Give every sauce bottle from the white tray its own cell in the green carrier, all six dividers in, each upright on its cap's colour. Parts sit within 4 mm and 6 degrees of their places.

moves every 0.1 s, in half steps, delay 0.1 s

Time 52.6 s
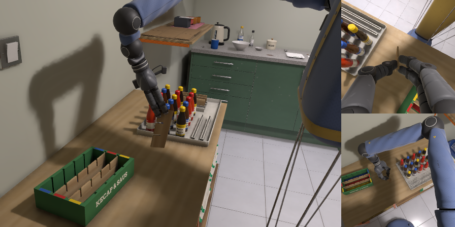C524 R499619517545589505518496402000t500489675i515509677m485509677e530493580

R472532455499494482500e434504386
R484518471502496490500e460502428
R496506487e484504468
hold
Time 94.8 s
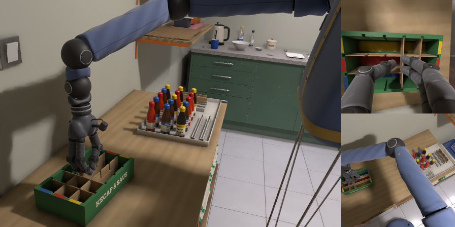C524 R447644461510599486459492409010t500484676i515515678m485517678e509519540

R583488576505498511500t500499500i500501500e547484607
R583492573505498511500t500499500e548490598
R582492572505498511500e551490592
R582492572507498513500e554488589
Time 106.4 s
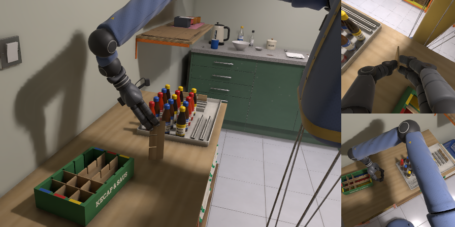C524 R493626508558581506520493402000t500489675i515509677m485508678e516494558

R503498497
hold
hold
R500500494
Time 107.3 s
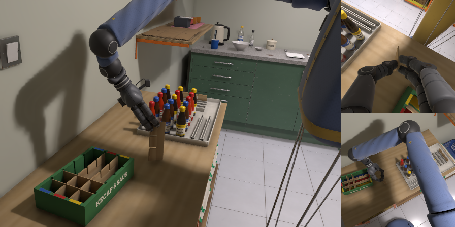C524 R493627508557582506521493402000t500489675i515509677m485508678e515494558

R503500497503500500500
R504502499507500502500e491492479
R504504499507500502500e489490474
R503504497e491488479
R503506500e493492484
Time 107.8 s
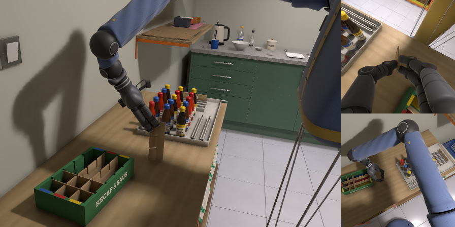C524 R493628508557582509521496402000t500489675i515509677m485508678e514492555

R501504499e493490484
R503506497e493494484
R502504496e492490480
R503506497e495500486
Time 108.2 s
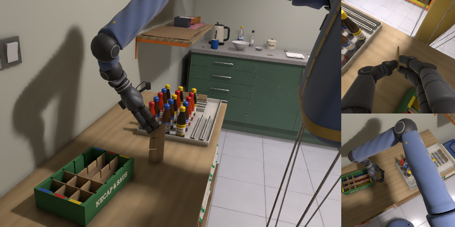C524 R494629509557582509521496402000t500489675i515509677m485508678e513490552

R500504497e496506490
R501506499
R501498499
hold
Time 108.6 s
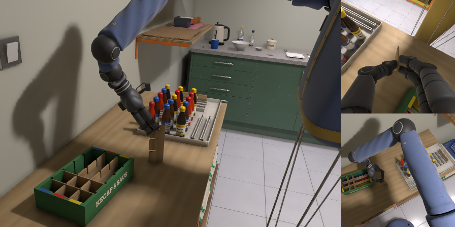C524 R493631509557582509521497402000t500489675i515509677m485508678e513489551

hold
hold
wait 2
Rt500515493i500488495m500485493
R503500497t500503499i500498499m500497499
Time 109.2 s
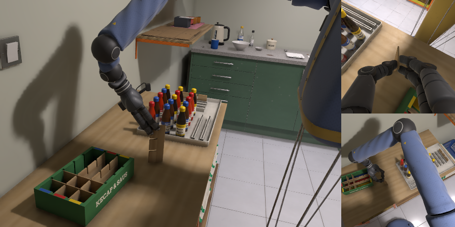C524 R493630509557582509521496402000t500489675i515509677m485509678e513489551

R503502497t500499500i500501500m500501500
Rt500498500i500502500m500502500
R506506500498500507500t500497500i500503500m500503500
R508506500495500518500t500497500i500503500m500503500
R511504503494500528500
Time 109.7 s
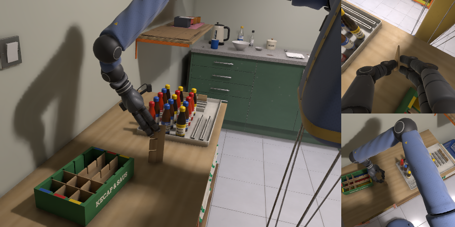C524 R494632509554584508521496402004t500485676i515512678m485512678e514489553

R513504502491500534500i500502500m500504500
R513506502489500538500t500499500i500502500
R511506500489500538500i500502500
R510508499489500538500t500499501
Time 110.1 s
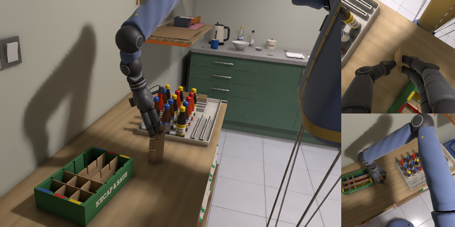C524 R496634509531595503522496403009t500484676i515515678m485515678e524486571

R510508499489500538500t500499501
R513508502489500538500
R513508502489500538500e575546588
R513510502491500537500e580558590
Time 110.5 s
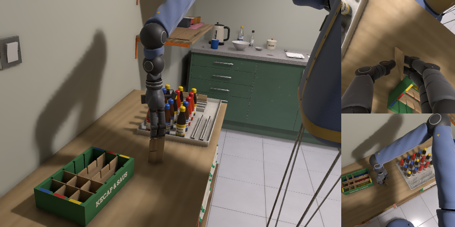C524 R497636509504600496524495403011t500482677i515516678m485516678e536487587

R514510503491498537500e577552578
R511508500489498538500e579540571
R514514498489498538500
R511508500489500538500
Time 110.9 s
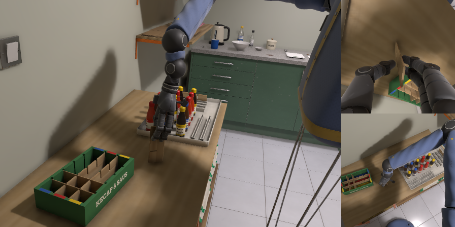C524 R499638510477597489526495403011t500482677i515516678m485516678e552497603

R513512502489500538500
R513514502488498539500e613572567
R513514499488498539500
R511512500489498538500
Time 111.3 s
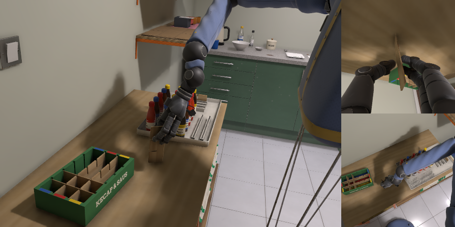C524 R500640510452586482527494404011t500482677i515516678m485516678e570509616

R513514499489498538500
R511514500489498538500
R510514502489498538500
R508514500489498541500e578586506
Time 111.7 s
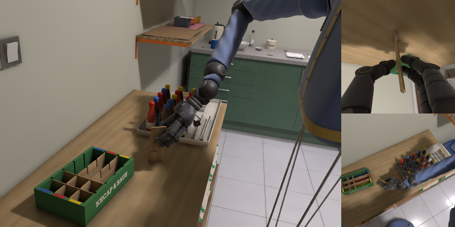C524 R502643510433570476529495404011t500482677i515516678m485516678e592527624

R508516500489500541500
R511516500489500541500
R511518500490500542500
R511518500490500542500
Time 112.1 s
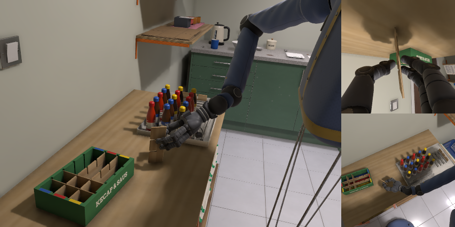C524 R503645511417548472530496405011t500482677i515516678m485516678e605544624

R511518500490500542500
R510514499491498537500
R509510495494498528500e530562477
R506506494497500517500e530544485
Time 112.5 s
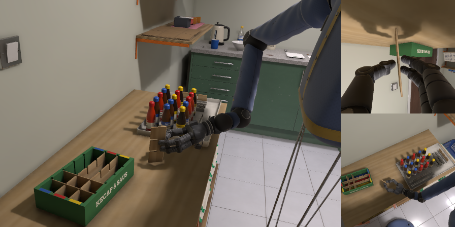C524 R505648512408523469531498405011t500482677i515516678m485516678e610560619

hold
hold
hold
hold
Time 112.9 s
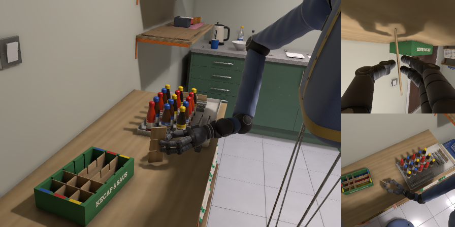C524 R505648512407518469531498405011t500482677i515516678m485516678e614565617

R501498499
hold
R501496501
hold
hold
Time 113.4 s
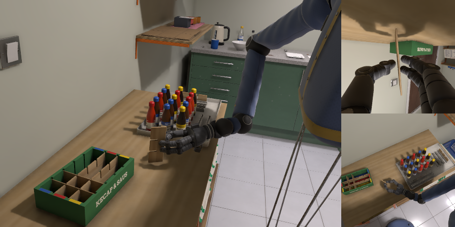C524 R505648512407518469531499405011t500482677i515516678m485516678e614565617

R500498497
hold
R503498497
R506500497
R510500499
R510500499
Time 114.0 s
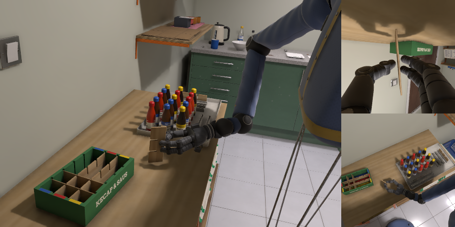C524 R506649512407518469531498405011t500482677i515516678m485516678e614565617

R510498499t500505500i500496500m500495500
R506500497
Rt500505500i500496500m500494500
Ri500495500m500494500
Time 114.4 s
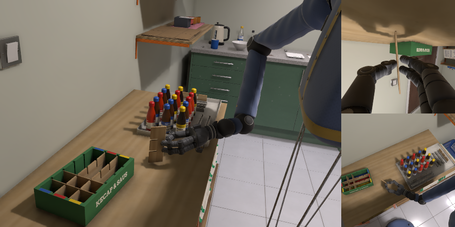C524 R507649512407518469531498405004t500486677i515513678m485513679e615565617

Rt500500499m500499499
Rt500500499i500495500
Rt500510496i500495498m500492497
R500488497t500521491i500488494m500483494
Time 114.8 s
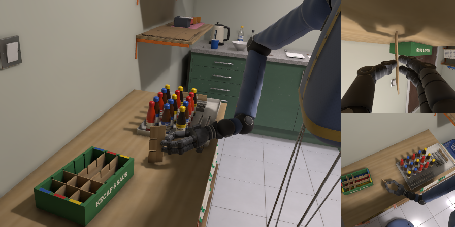C524 R507649512407518469531499405002t500486677i515509678m485512678e615565617

R500466497500502494500t500529485i500481490m500477490
R496448493499504487500t500528485i500480489m500478489
R486444485499506479500m500478489e492450521
R477448478498508472500e475448518
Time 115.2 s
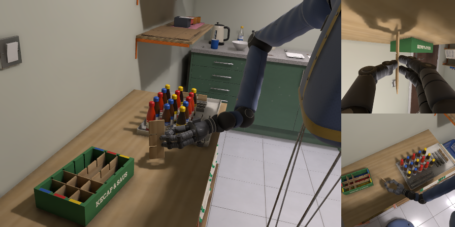C524 R506642512407524471529496404000t500489676i515509677m485510678e616562619

R468454472498510466500e463448513
R464460468498510463500e452444510
R463462469498510463500e439434508
R467464471500510465500
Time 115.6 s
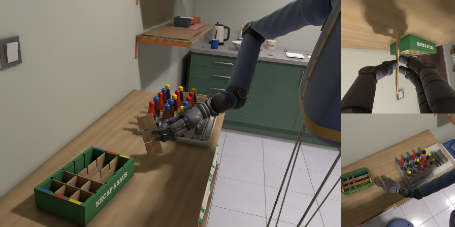C524 R499634506414545477520488403000t500489676i515509677m485510678e608552622

R471468475499508467500
R475472480499508473500
R476474481499508473500
R477478478499506473500
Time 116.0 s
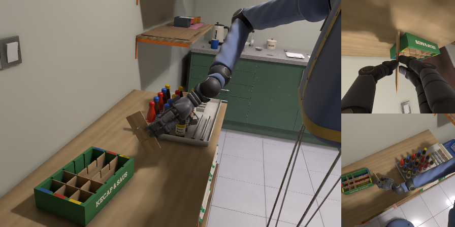C524 R493628502424562482510483402000t500489676i515509677m485510678e593538622

R475478480499506473500e406420473
R475480480499508473500e399422463
R468480475499510470500e387422450
R461484471500510465500
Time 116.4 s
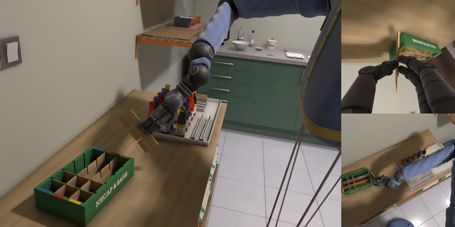C524 R488624498435574484501481402000t500489676i515509677m485509678e574523616

R454488466500510462500
R449492460501512460500
R447500456500514459500
R443504452500514459500e405470411
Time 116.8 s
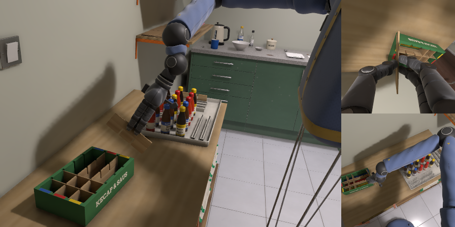C524 R477623491454588487489480403000t500489676i515509677m485510678e550510602

R440510452498512460500e415482407
R438516449498512460500e420496407
R436520450498512463500e428508406
R436518450498512463500
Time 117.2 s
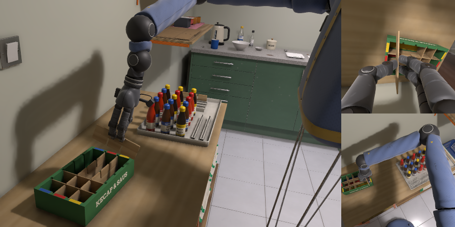C524 R464627481481597489475484405000t500489676i515509677m485510678e531506582

R436518450498512463500
R438520449497512465500
R447518456498510472500
R460512466499506479500
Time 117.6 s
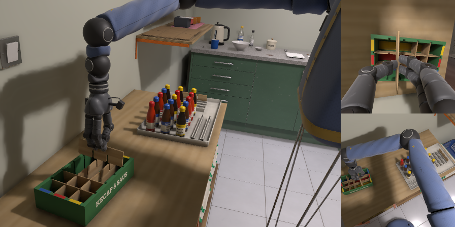C524 R451632471507599487463490408000t500489676i515509677m485510678e517510560

R479504481500504489500
hold
hold
hold
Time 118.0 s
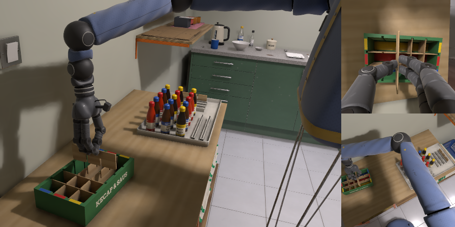C524 R447633468514598486460493409000t500489676i515509677m485510678e512513548

R499498496497502503500
R496500493496504504500
R499506496
R500510497499502501500
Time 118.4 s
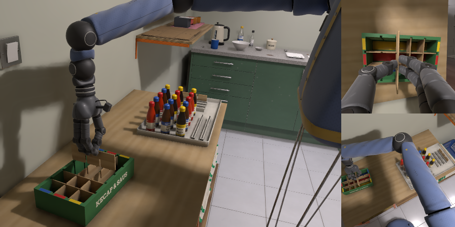C524 R446633468512598484459490409000t500489676i515509677m485510678e512513550

hold
hold
R503496497
Rt500526486i500479489
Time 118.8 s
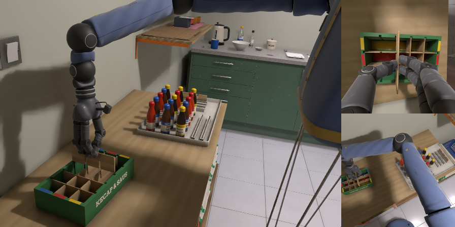C524 R446635468512598483458490410000t500489676i515509677m485510678e513515550

hold
hold
R501508499499500499500
R501516499
R503520497e495510489
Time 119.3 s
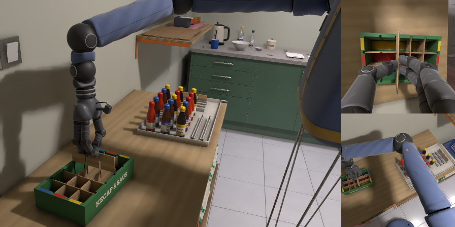C524 R446635468512598483458489410000t500489676i515509677m485509678e513515551

R502518496
R503510497
hold
hold
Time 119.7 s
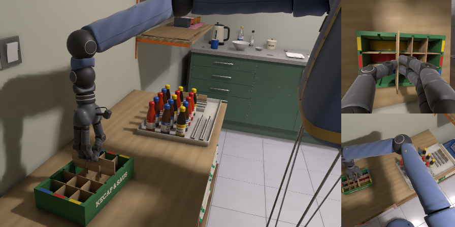C524 R446639468512598483458489410000t500489676i515509677m485509678e512517550

hold
R500514497
R500530497
R503538497
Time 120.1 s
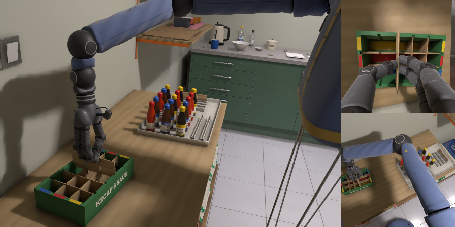C524 R446640468512598483458489410000t500489676i515509677m485509678e512518549

R501534499
R501534499
R501532499t500520490i500484492m500483492
R500520497t500507497i500494498m500494498
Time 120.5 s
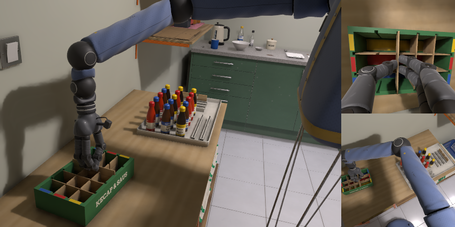C524 R447649468512598483458489410000t500489676i515509677m485509678e513523548

R500506497t500499500i500501500m500501500
Rt500498500i500502500m500502500
R501498499t500497500i500503500m500503500
Rt500497500i500504500m500504500
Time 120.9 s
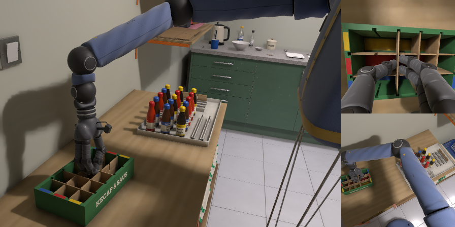C524 R446652468512598483458489410002t500487677i515511678m485511679e513525547

Rt500496500i500505500m500506500
Rm500506500
hold
R503492497m500503499
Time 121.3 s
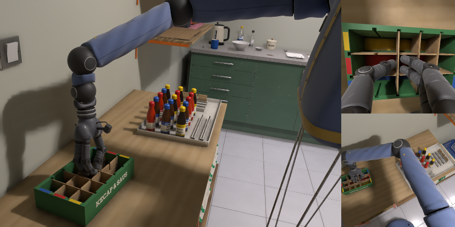C524 R446652468512598483458489410011t500483677i515516678m485517678e513525547

R506472500
R513452507500498503500m500499500
R537450531503498509500m500498500e521466560
R568464554505500511500e539468590
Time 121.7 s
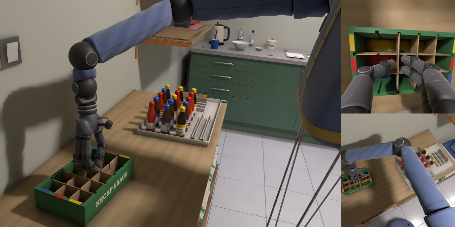C524 R447647469511598483459489410013t500482677i515516678m485519678e513522550

R583480567507500513500
R584488569505498511500m500499500
R583492567505498511500
R583494567507498513500e561488588
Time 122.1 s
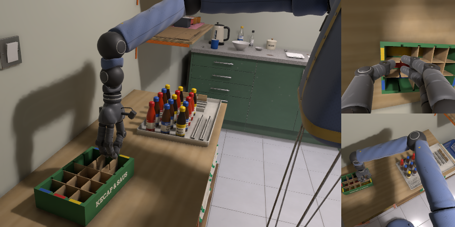C524 R463641482502599487460489409012t500482677i515516678m485517678e524516571

R586494567507498513500e566484587
R586492567507498513500
R584492569507500513500
R586492570507500513500
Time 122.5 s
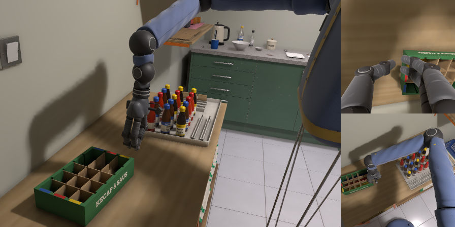C524 R481640497491599492463489408012t500482677i515516678m485517678e538513590

R586494570507498513500e580490573
R584494569508498514500
R584494566508498514500
R586494567507498513500
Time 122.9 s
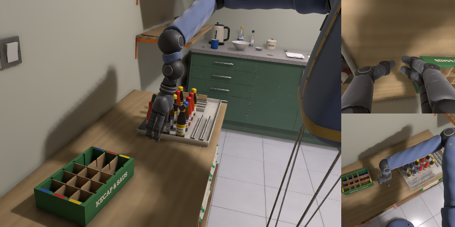C524 R500639513480598497464490407012t500482677i515516678m485517678e556512606

R584492569507498513500e610502567
R584492569507500513500e617500565
R580494570507500513500e628502563
R576496571507498513500e641504556
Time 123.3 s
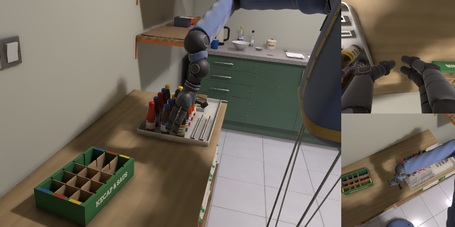C524 R518638528470595501466490406012t500482677i515516678m485517678e579512620

R569496570507498513500e644494553
R562496568507500513500e652500547
R555498569507500513500e663506538
R553500571507498513500e675504530
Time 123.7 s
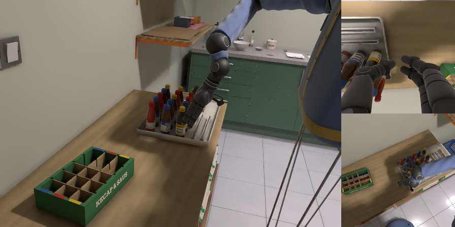C524 R533637544461592505468492406012t500482677i515516678m485517678e608512631

R550500571505498514500
R546500575505498514500
R543500580505498514500
R540500589505498514500
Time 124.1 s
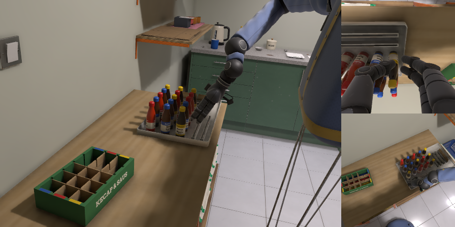C524 R543638560453588509469493405012t500482677i515516678m485517678e644513635

R538502596505498517500
R537502600507498519500
R533504604507498519500
R528506603508500517500
